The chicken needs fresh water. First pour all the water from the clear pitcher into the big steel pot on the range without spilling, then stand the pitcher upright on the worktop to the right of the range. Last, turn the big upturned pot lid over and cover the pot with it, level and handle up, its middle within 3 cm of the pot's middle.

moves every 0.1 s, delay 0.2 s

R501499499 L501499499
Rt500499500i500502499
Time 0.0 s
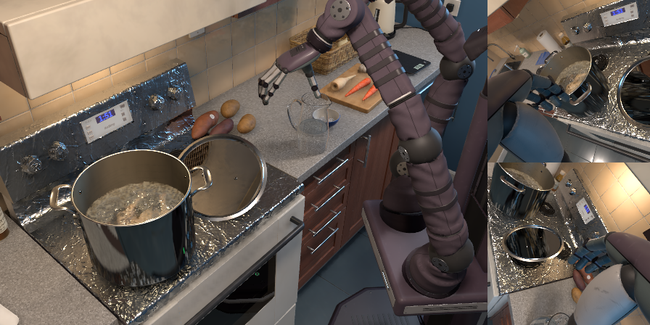C538 R574663604500600500400500495114t515476637i521609641m504609641r487610636l472611618e658677593 L528664529500600500600500505114t515524637i521391641m504391640r487390636l472389618e604680497

Rt500493496i500509495m500505497r500502499l500501500
Rt500484491i500517489m500514492r500510495l499506497
Rt500481487i500516488m500518488r500518489l498513491
Rt500484487i500515488m500517487r500519486l498517488
Rm500511491r500512490l498516486
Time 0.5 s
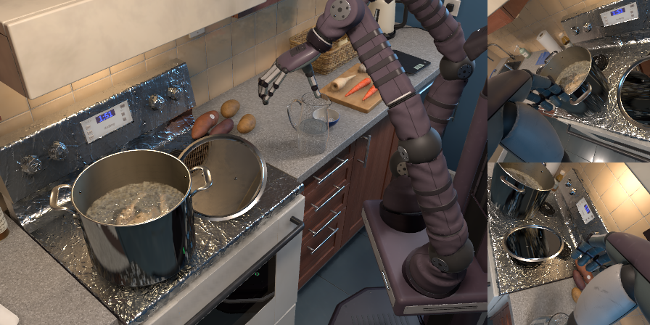C538 R574663604500600500400500495114t515460629i521625630m504623633r487620630l471617614e658676593 L528663529500600500600500505114t515524637i521391641m504391640r487390636l472389618e604680497

Rr500507493
Rr500503497
Ri500499501m500499501r500499501l500501499
R501502501t500509508i500488510m500488510r500488510l501493506
R500506504500501500500t500511510m500488510
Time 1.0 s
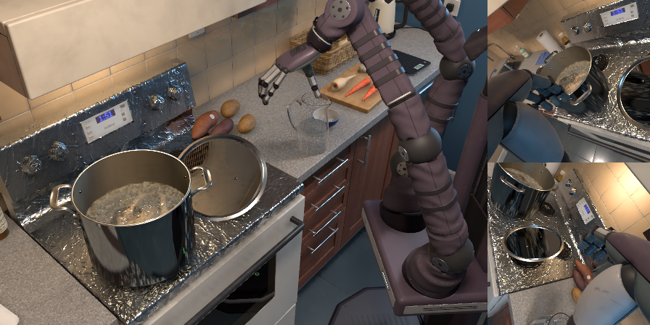C538 R574663604500600500400500495114t515452621i521633624m504633624r487633619l469630604e658676593 L528663529500600500600500505114t515524637i521391641m504391640r487390636l472389618e604680497

R500513508500503500500i500489509m500492506r500493505l501494505
R499520513500505500500t500505503i500495503m500496502r500496503l500499501
R498529519500506500500t500503501
R496537525500508500500t500497497i500496501m500496502
R495544530500509500500t500510504i500490503m500493502
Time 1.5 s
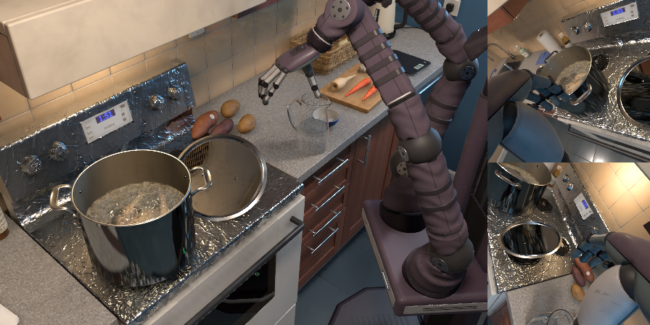C538 R573671610501600500400501501114t515465631i521619635m504620634r487620630l471621612e661678592 L528663529500600500600500505114t515524637i521391641m504391640r487390636l472389618e604680497

R495548533501510501500t500501501i500501500m500500501
R494551534501509501500t500508505i500498501m500499500
R492552534501507501500t500496499i500506498m500503499
R490553533m500502499
R488552533
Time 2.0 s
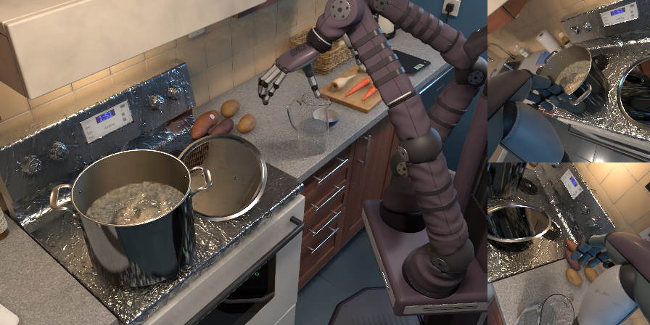C538 R570693624500600500401500513114t515468633i521617636m504618635r487620630l471621612e668680588 L528663529500600500600500505114t515524637i521391641m504391640r487390636l472389618e604680497

R486551531500499500500
R484549529500497500500e491497508
R485544525501496500500
R487537521501496500500
R490528515501497501500 L501500499
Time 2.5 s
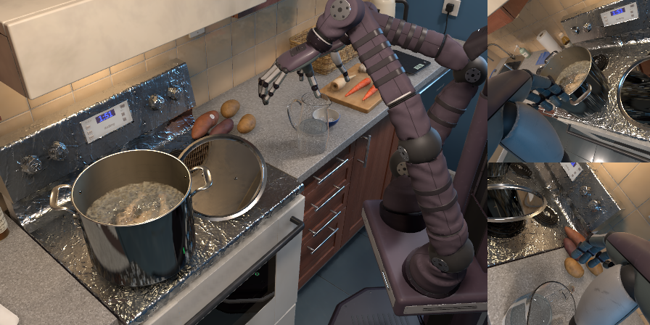C538 R564712636500600499401500511114t515466632i521619635m504619635r487620630l471621612e667679591 L528663529500600500600500505114t515524637i521391641m504391641r487390636l472389618e604680497

R493519510500497501500
R497511506
hold
hold
hold
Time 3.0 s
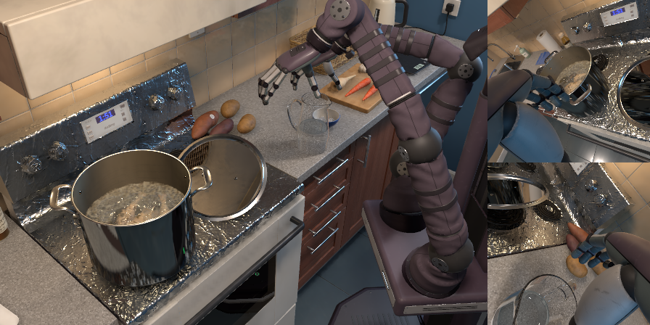C538 R561721641500600500400500507114t515466632i521619635m504619635r487620630l471621612e664679594 L528664530500600500600500505114t515524637i521391641m504391640r487390636l472389618e604680497

hold
hold
R501498498
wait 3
R501501499500498500500
R501503499500496500500
R501507499500492500500
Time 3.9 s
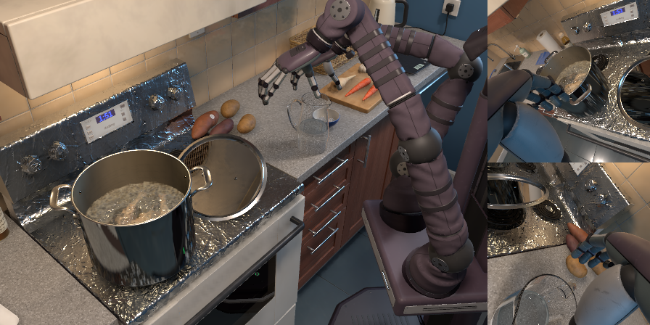C538 R561721641500600500400500507114t515466632i521619635m504619635r487620630l471621612e664679594 L528664529500600500600500505114t515524637i521391641m504391640r487390636l472389618e604680497

R500511499500489500500
R500516500501487500500
R500521500500487500500
R500524500500489500500
R500526499500492500500
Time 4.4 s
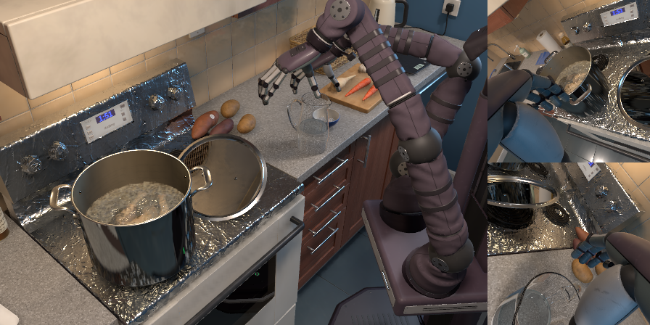C538 R561725641500600500400500494114t515466632i521619635m504619635r487620630l471621612e664680599 L528664530500600500600500505114t515524637i521391641m504391640r487390636l472389618e604680497

R501524499500495500500
R501522499
R501516499
R501511499
R501505499
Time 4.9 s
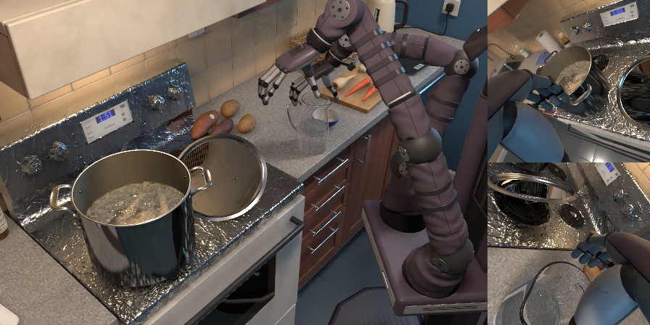C538 R561736641500600500401500484114t515466632i521619635m504619635r487620630l471621612e664680601 L528664530500600500600500505114t515524637i521391641m504391640r487390636l472389618e604680497

hold
hold
hold
Rt498516506i500491505m500490506r500490506l499495504
Rt498518507i501481505m500484504r499481504l501491506
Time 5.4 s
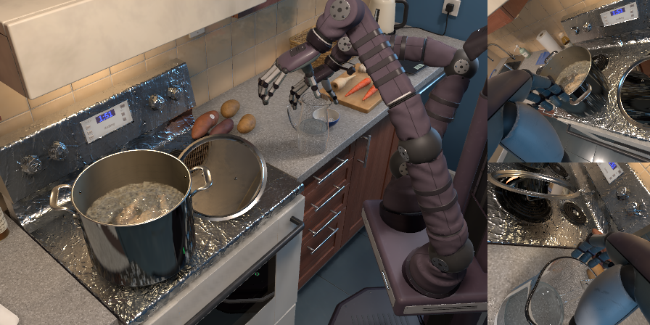C538 R561738641500600500401500484114t515466632i521619635m504619635r487620630l471621612e664680601 L528664530500600500600500505114t515524637i521391641m504391640r487390636l472389618e604680497

Rt499523508i502481504m499483503r498481504l500492505
Rt499506502i502481503m499484502r497481502l499484508
Rt501507501i501483502m499487503r499483501l498484507
Rt502515503i500484501m500487502r499481500l500484506
Rt504527505i500481499m501486501r499481499l501488503
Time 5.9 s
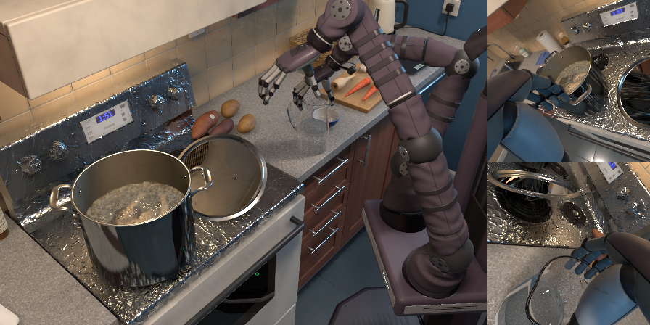C538 R561738641499600500401499484096t513483638i523593641m503595641r485595636l469599623e664680601 L528664529500600500600500505114t515524637i521391641m504391640r487390636l472389618e604680497

Ri500481499m501486501r498481499l501490502
Rm501485500l501492501
Rm501486499r499481498l501493500
R502501499t499526505l501493500
Ri500483499l500492500
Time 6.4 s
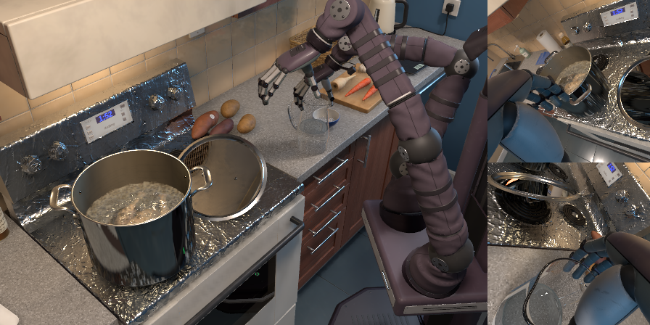C538 R561737641498600500401498483093t516483639i524591642m503592643r484592637l471586626e665680601 L528664529500600500600500505114t515524637i521391641m504391640r487390636l472389618e604680497

hold
Rl500493499
R502500499l501494499
R502498499l501495499
R502495499l501493499
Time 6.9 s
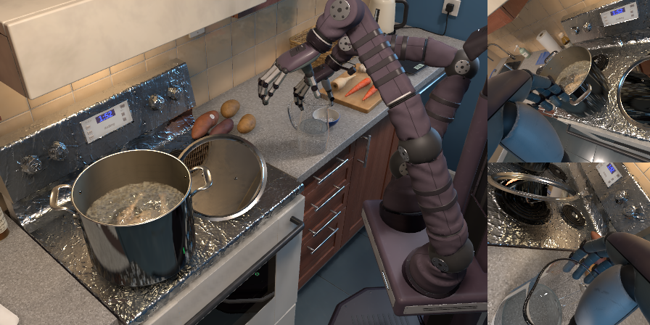C538 R560737641498600500401498483094t515482638i524591642m502592643r483591636l471576625e665680601 L528664529500600500600500505114t515524637i521391641m504391640r487390636l472389618e604680497

R501492499500500498500l501493498
R497488499500496498500r500485499l502492498
R492485499500492498500t495527505l502491498
R486485499501487499500
R482487499501482500500r500487498l501493498
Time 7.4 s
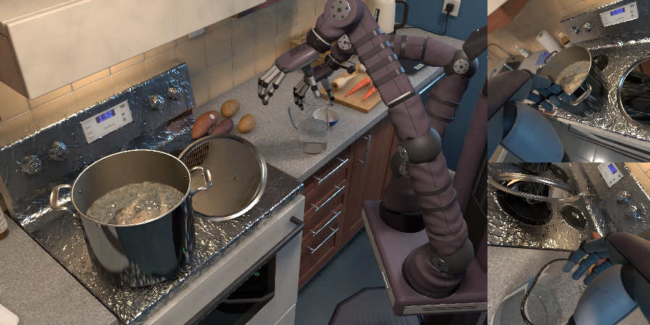C538 R560736641500600499402499479093t519481638i524590642m502590643r483588636l472573624e663680603 L528664530500600500600500505114t515524637i521391641m504391640r487390636l472389618e604680497

R480486499501479500500r500486498
R480490499500478500500r500485498
R483494499500481500500r500484498
R487501499500484500500
R492503499501489500500
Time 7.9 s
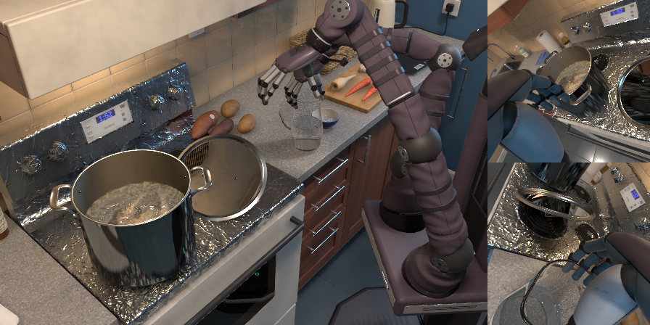C538 R551734641500600500413500450093t519481638i524590642m502590643r483588636l471572623e651679611 L528664530500600500600500505114t515524637i521391641m504391640r487390636l472389618e604680497

R496504499
R499504498
R501502499
R501502498
hold
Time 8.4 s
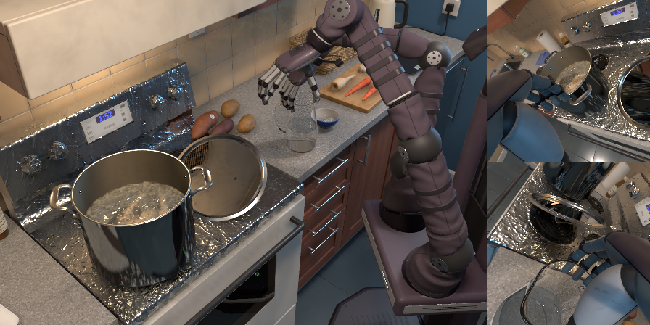C538 R549736641499600500417500444094t519480638i524589642m502590643r483587636l471572623e647679613 L528663529500600500600500505114t515524637i521391641m504391640r487390636l472389618e604680497

R501502498
hold
hold
R501507498500499499500t497514504i500493500m501495500r500492499l501497500
Rt500501500i500500501m500500501r500500501l500501500
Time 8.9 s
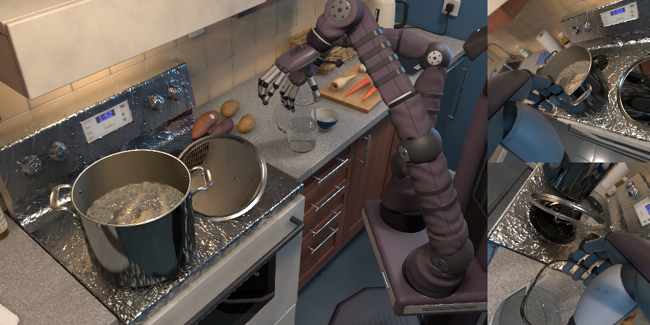C538 R549736641499600500417499444094t519480638i524589642m502589643r483587636l471571623e647679613 L528664530500600500600500505114t515524637i521391641m504391640r487390636l472389618e604680497

Rt500499500i500502500m500502500r500503500l500503500
Rt500497500i500504500m500504500r500505500l500505500
Rt499496499i499513499m500516498r500517499l500514499
Rt497487493i498525496m501526494r502528496l499534497
R499504497t496481485i498530488m501531486r503532489l499547485
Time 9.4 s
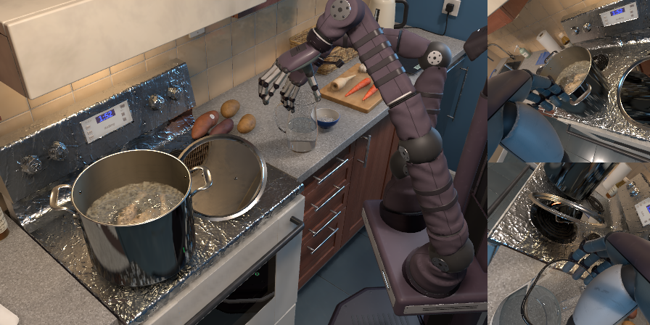C538 R549737642500600500417500444110t520471635i524595642m502596644r483594636l471579623e647679613 L528664530500600500600500505114t515524637i521391641m504391640r487390636l472389618e604680497

Rt495479478i498520489m501519488r504520490l499538481
Ri499514490m501512490r502510493
Rt496493489i499507495r501507495
hold
Rt493495493l500501499
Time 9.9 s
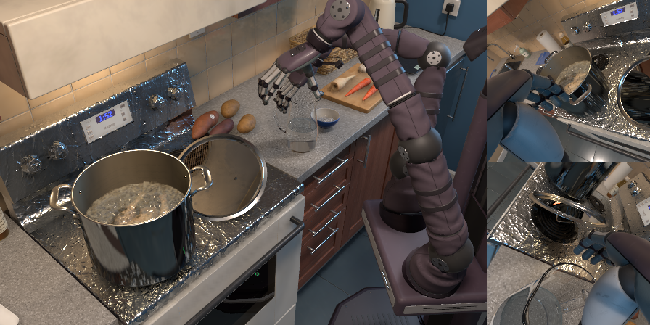C538 R549738641500600500417500444114t514452618i521629628m504629627r487629623l469629605e647679613 L528664529500600500600500505114t515524637i521391641m504391640r487390636l472389618e604680497

Rt499494494
Rt497494494
Rt503494494
hold
R500499498t504494494
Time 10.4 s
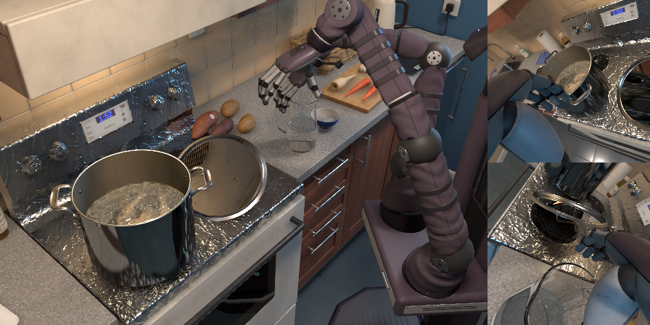C538 R549738641500600500417500444114t512452618i521629627m504629627r487631622l469630604e647679613 L528664530500600500600500505114t515524637i521391641m504391640r487390636l472389618e604680497

R500494498t504494494
R500487498
R501478498500501500500t500494495
R501473498499502500500t500499501
R501470498497505501500t498503505
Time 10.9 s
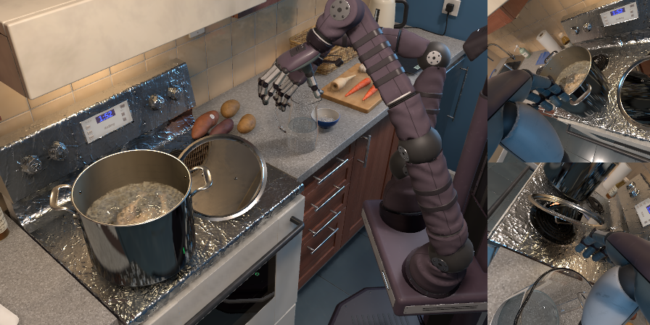C538 R548733641500600500417500444114t517452618i521629627m504629627r487631622l469630604e647679613 L528664529500600500600500505114t515524637i521391641m504391640r487390636l472389618e604680497

R500474496495509502500t498503505
R499481495493513503500t499503504
R498488494492516504500
R497494494490518504500
R497497494490519504500
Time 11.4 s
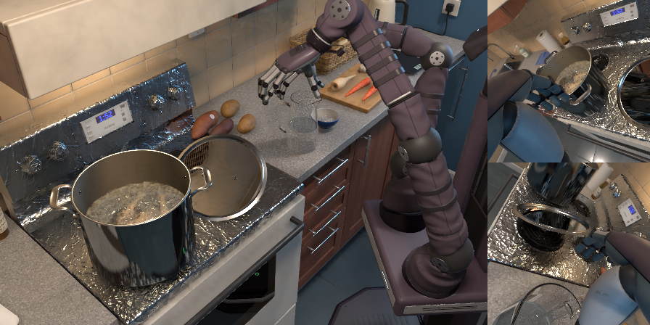C538 R547725639495600492409492458114t515455624i521630627m504629627r487631622l469630604e649679612 L528664530500600500600500505114t515524637i521391641m504391640r487390636l472389618e604680497

R497498493489520504500
R497498493490520505500
R498498493490520505500
R498498493490520505500
R498498492489520505500
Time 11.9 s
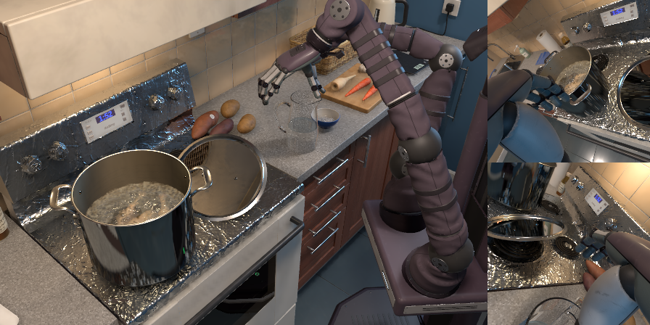C538 R545724636485597479402482488114t515455624i521630627m504629627r487631622l469630604e656680608 L528664530500600500600500505114t515524637i521391641m504391640r487390636l472389618e604680497

R497498492489520505500
R497499492490520505500
R497499492490520505500
R498499492490519504500
R498498492489519504500
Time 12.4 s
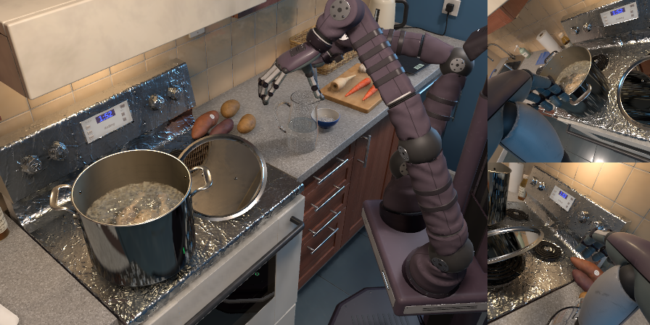C538 R543723633470591471405476521114t515455624i521630627m504629627r487631622l469630604e663680602 L528664530500600500600500505114t515524637i521391641m504391640r487390636l472389618e604680497

R498498492489520505500
R498499493489520505500
R500500495489519505500
R505501501488517505500
R510502507486515506500
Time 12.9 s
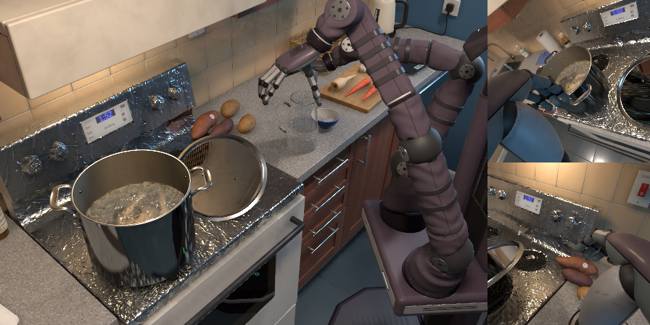C538 R541723631455583467418476551114t515455624i521630627m504629627r487631622l469630604e666679591 L528664529500600500600500505114t515524637i521391641m504391640r487390636l472389618e604680497

R516504515484512506500
R522506521482510507500
R525508526480508508500
R527508529480507508500
R528508529480507508500e517511516
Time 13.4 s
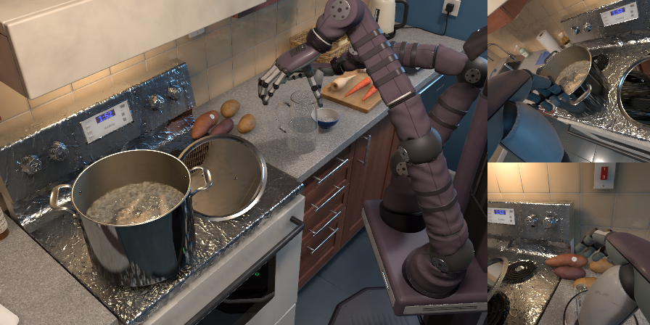C538 R547724637442570458429482568114t515455624i521630627m504629627r487631622l469630604e671682590 L528664529500600500600500505114t515524637i521391641m504391640r487390636l472389618e604680497

R528508529480507508500e516511514
R526508527481507508500e515511513
R524507524483506507500e513510513
R519505519487505506500
R514504513490503504500
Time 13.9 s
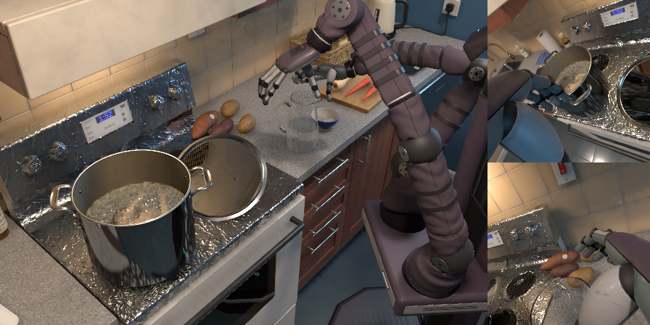C538 R557727648430548448438495578114t515455624i521630627m504629627r487631622l469630604e678686597 L528664530500600500600500505114t515524637i521391641m504391640r487390636l472389618e604680497

R508502507494502503500
R505501503
hold
R501499499
hold
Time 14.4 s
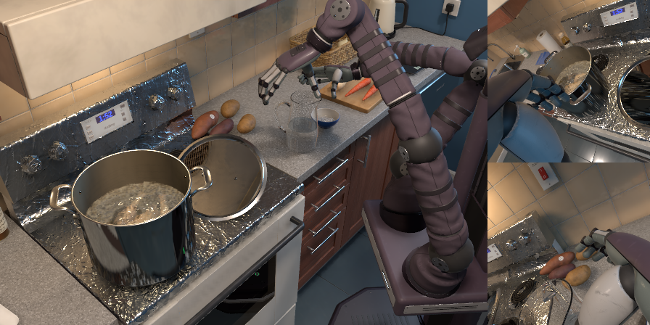C538 R561728652426540446441500580114t515455624i521630627m504629627r487631622l469630604e681688599 L528664530500600500600500505114t515524637i521391641m504391640r487390636l472389618e604680497

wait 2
R500505498499501501500
R500513496498501503500
R497527493496501506500
R494538491494501508500
R488549488493501510500
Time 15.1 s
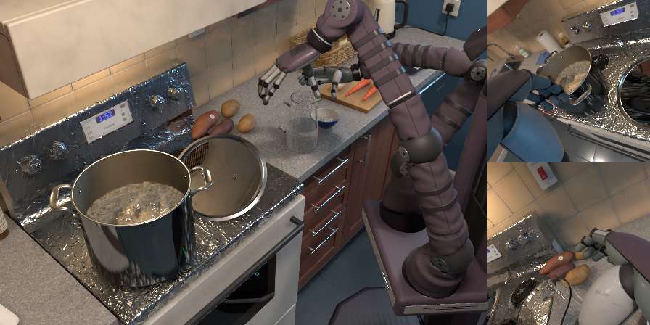C538 R561730651425538446441500581114t515455624i521630627m504629627r487631622l469630604e683690602 L528664529500600500600500505114t515524637i521391641m504391640r487390636l472389618e604680497

R485556485492501510500
R483558483493501509500
R483557482494500506500
R485551483497500504500
R488544485
